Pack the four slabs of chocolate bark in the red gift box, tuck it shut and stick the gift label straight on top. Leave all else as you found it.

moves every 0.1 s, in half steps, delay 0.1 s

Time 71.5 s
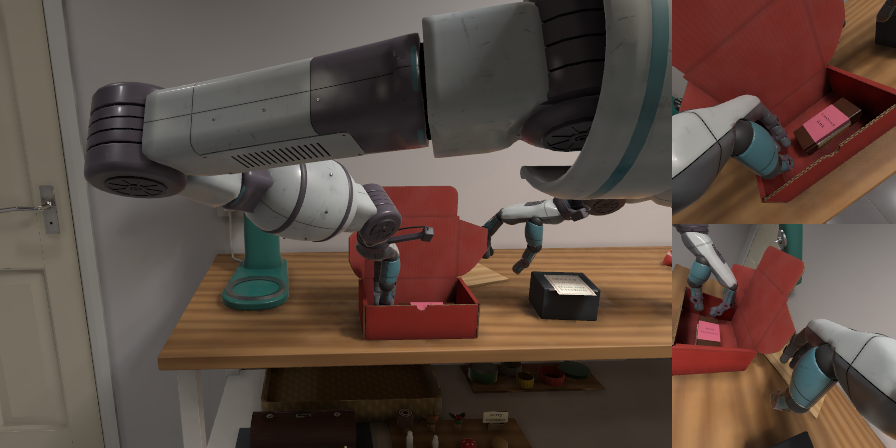C515 R590598532476595518424470557053t522521653i530595655m506595654e728518474 L523616508500600499488499401015t521460654i530424654m506424654e439519409

L500540500
Ri499501500 L498524501
hold
L499510498
hold
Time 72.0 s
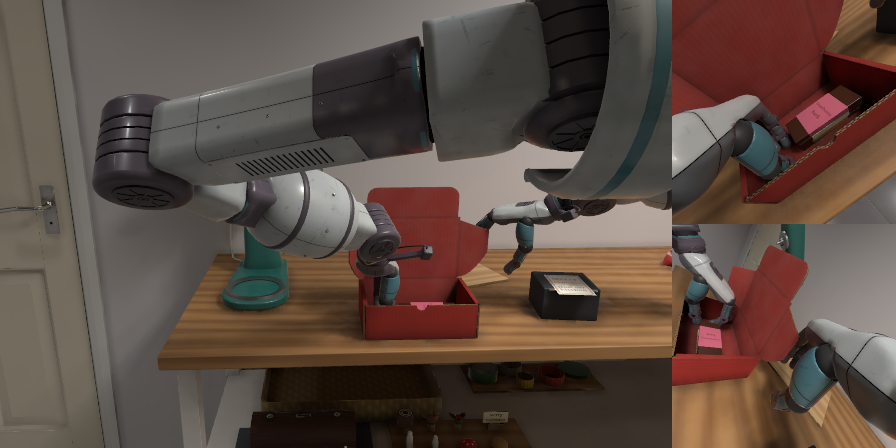C515 R586598531475595518424469558054t522521653i530595655m506595654e725521475 L523623508500600500488500401015t521460653i530424654m506424654e440522411

Ri501500500
hold
Ri501499500
R499500503
Ri500499500
hold
Lt501501499
hold
R501500497
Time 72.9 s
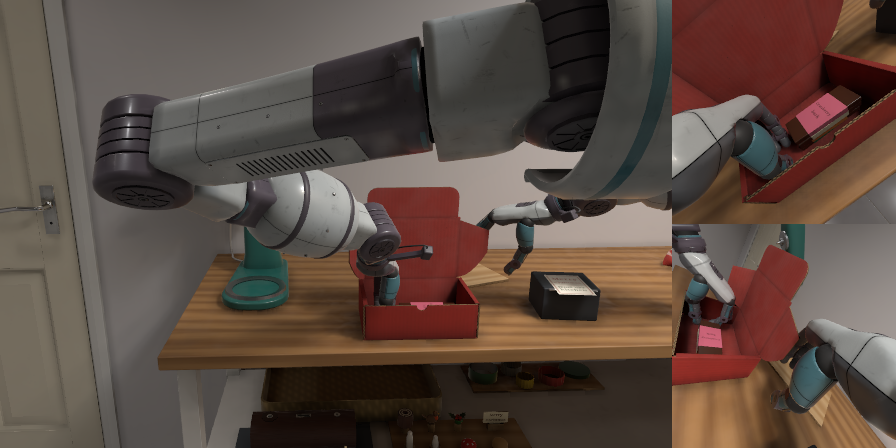C515 R586598531475595518424469558053t522521653i530595655m506595654e725521475 L523623508500600499488499401015t521460653i530424654m506424654e440522411

R502500485 Lt501501500i500498500
R505502469 Lt501497500i499500500m500501500
R503502463i499500500 Lt501493499i500503500m500502500
R500502461 Lt501488498i500506499m500503499
R492502460
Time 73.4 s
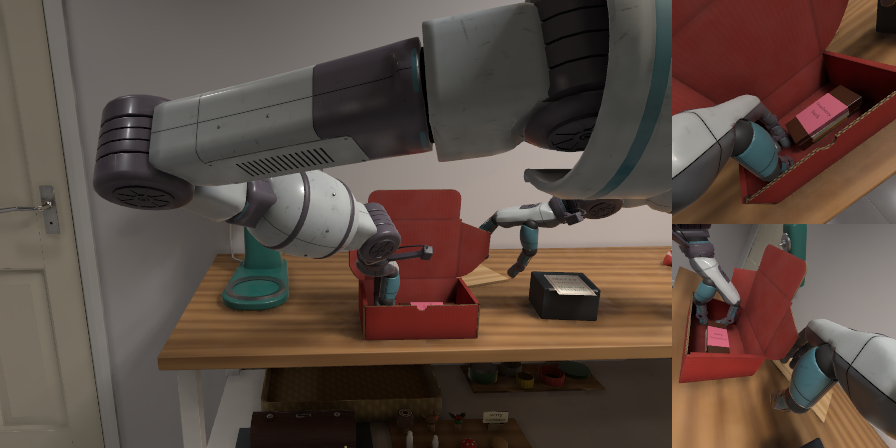C515 R587599526475595518424469558053t522521653i530595655m506595654e728523473 L523623508500600499488499401015t521460653i530425654m506425654e440522411

R484500458i500501500e502514496 Lt500495499i500503499
R475492454e495510503 Lt500501500i499500500m500499500
R465484453e486508508 Lt500504501i500497501
R455478460i501500500 Lt500505501m500498501
R449476473 Lt500505501i500496501
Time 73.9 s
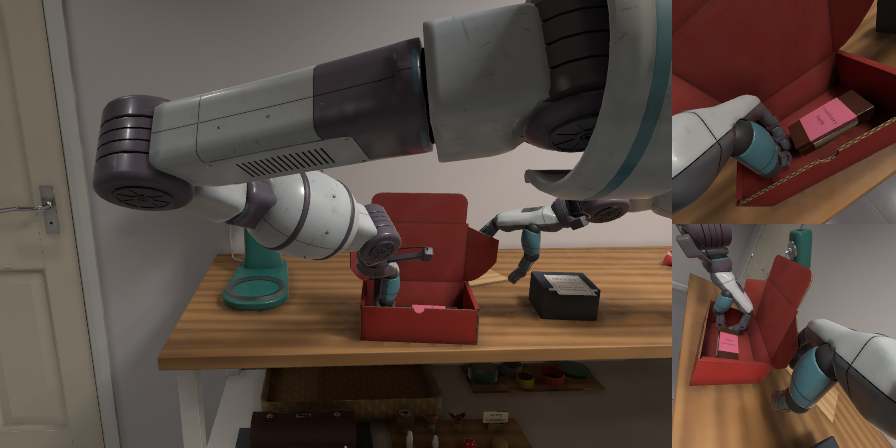C515 R583597515475595519425469558054t522521653i529595654m506595654e728527472 L523623508500600500488500401004t521452651i529430653m506427653e440522411

R444478489
R448482503i501500500 Lt500503501i500497501
R463488508
R491496505
R528498500e526486489
